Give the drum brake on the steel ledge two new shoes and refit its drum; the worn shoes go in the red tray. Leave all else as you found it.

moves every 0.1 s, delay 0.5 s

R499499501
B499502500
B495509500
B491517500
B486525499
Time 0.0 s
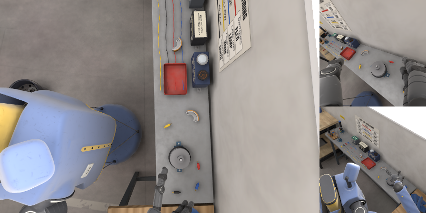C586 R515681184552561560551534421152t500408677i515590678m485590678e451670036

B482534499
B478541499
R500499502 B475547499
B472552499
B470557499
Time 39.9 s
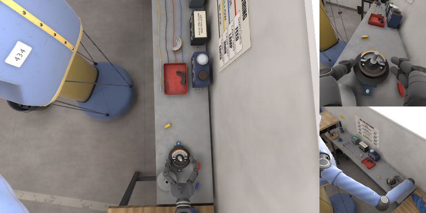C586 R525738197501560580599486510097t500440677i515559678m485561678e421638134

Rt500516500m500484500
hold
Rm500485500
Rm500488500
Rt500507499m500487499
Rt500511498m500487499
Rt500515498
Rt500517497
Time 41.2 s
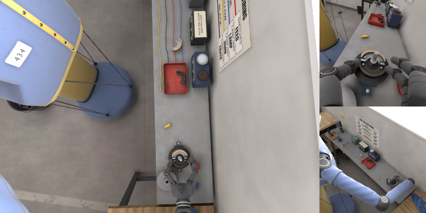C586 R525738197501560580599486510076t500454677i515559678m485547679e421638134

R501486501
R502480502
R502476503
R501469508500502499500e490490494
R498465516500505500500e481492491
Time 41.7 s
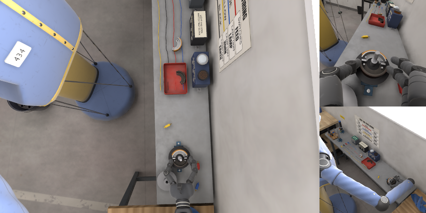C586 R525738197500560580599486510074t500457677i515559678m485549679e421638134

R496470531500510500500e471501489
R496480545500514500500e465515492
R495491553500517499500e464521494
R496500555501518499500
R496504556501519499500
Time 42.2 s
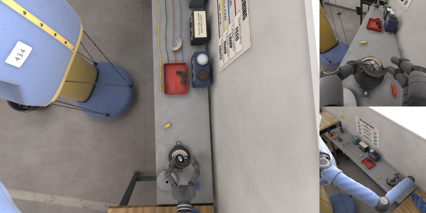C586 R525726199503560580599486507073t500460677i515559678m485552679e418635132

R496505556501519499500
R495505557501519499500e487523505
R495505557501519499500e492524507
R495505556501518499500e498527510
R494506557500518499500e504531513
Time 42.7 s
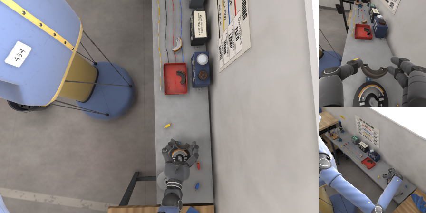C586 R524720224524561576597487481072t500461677i515559678m485552679e401641128

R495506556500519499500e509534517
R495506558500519499500e514539522
R496506557500518499500e518543528
R496506558500518499500e521548535
R496506559500519500500e523553542
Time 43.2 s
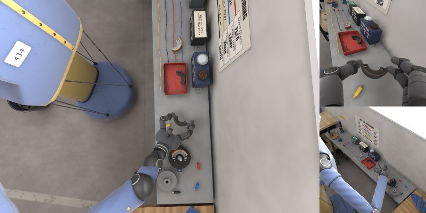C586 R523723253548560564585486449072t500461677i515559678m485553679e397653131

R495506557499519500500e522556549
R496508552499517499500e516554551
R497510545499514499500e510548549
R496513534499511500500e507537540
R497513521499507500500
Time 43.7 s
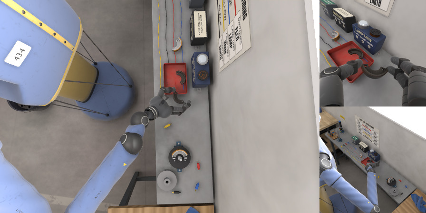C586 R522726280565560547566486426072t500461677i515559678m485553679e407675145

R498510511500504499500
R499506505
R500503502
hold
hold
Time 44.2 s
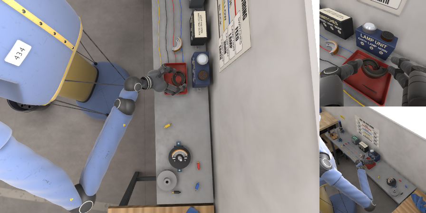C586 R521732305575561526542486410072t500461677i515559678m485553679e416700170

hold
R498506505499499500500
R497513508
R498516507e499503503
R498517504e498501500
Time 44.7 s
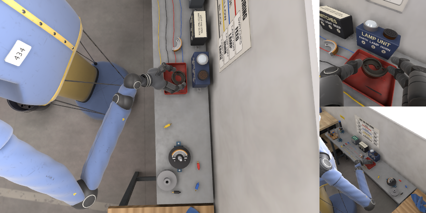C586 R521735306576560524540486409072t500461677i515559678m485553679e417703174

R499516502
R499513501
R499506501
hold
hold
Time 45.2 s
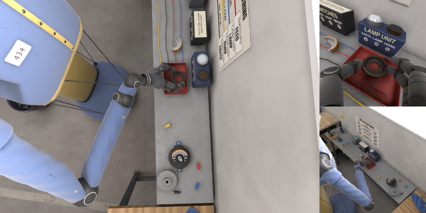C586 R521739308576560525541485410072t500461677i515559678m485553679e417705175

hold
Rt500484500m500513500
Rt500481500m500516499
Rt500480500m500516499
Rt500492499m500508499
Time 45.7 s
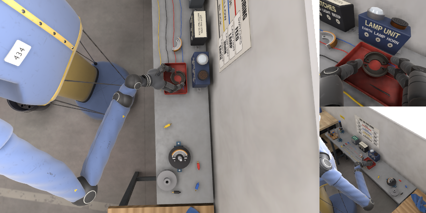C586 R521745308576560525541485410072t500461677i515559678m485553679e416706176

Rt500501500m500498500
Rt500511499m500494500
Rt500517499
Rt500512500
Rt500501501m500499500
Rt500494501
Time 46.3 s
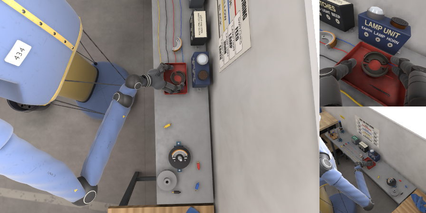C586 R521745308576560525541485410098t500442677i515559678m485568678e416706176

hold
Rt500496500
R499498502
R499489502
R500480502500499500500e504493493
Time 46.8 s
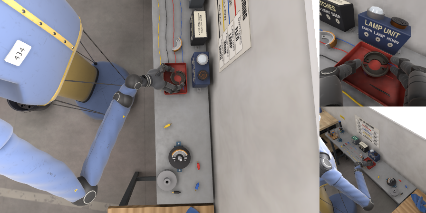C586 R521745308576560525541485410081t500457676i515559678m485562678e416706176

R500477504500495501500e513482486
R500477507499491502500e521473482
R500478508499489503500e527468482
R500482510498485504500e535461483
R500488511497481505500e537461487
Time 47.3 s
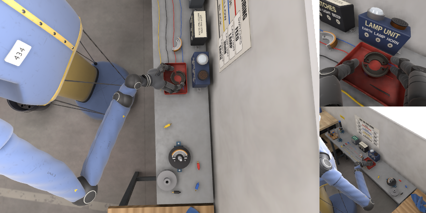C586 R521743308576560525541485410087t500451677i515559678m485562678e416706176

R501490511497479506500e536463493
R501491514496476507500e539463497
R501490518494471507500e547457503
R502491521492467507500m500501500e553454510
R502492523491464507500
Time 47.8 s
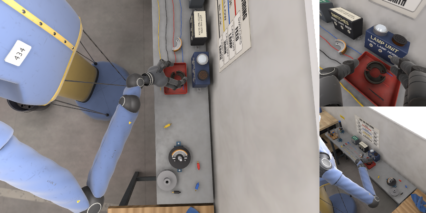C586 R521732312570562535555485418088t500450677i515559678m485562678e429692169

R502493523490464506500
R501493523490465505500
R501493524489465503500e556459542
R501494525489465502500e555457548
R502494525490464500500e552457554
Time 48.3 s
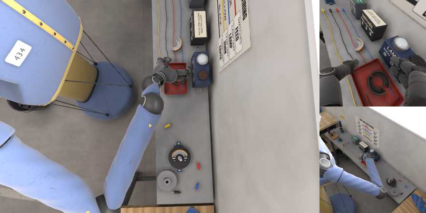C586 R521728321541572556588485454088t500450677i515559678m485562678e450673169

R501494525490465499500
R500494525490466497500
R500495526491466496500
R500498526491465495500
R500503526492466494500e527464570
